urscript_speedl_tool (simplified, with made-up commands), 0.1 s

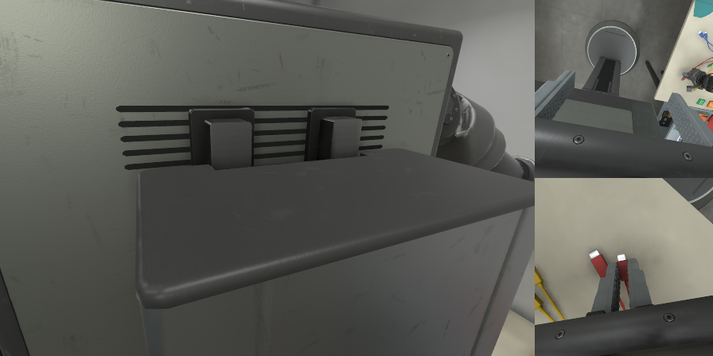R 369 618 524, -7 95 -29, -97 0 24, 11. L -62 14 488, 0 100 0, 91 0 41, 110. Base. Camera 653, 1 32 95, 100 -3 0

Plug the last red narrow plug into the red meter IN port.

right: speedl(in_tool([-0.061, -0.005, -0.265, -0.02, -0.08, 0.04]), a=5)
right: rq_move(254)
left: speedl(in_tool([0.000, 0.000, 0.000, 0.00, 0.00, 0.00]), a=5)
left: rq_move(0)
set_base([0.000, 0.000, 0.00])
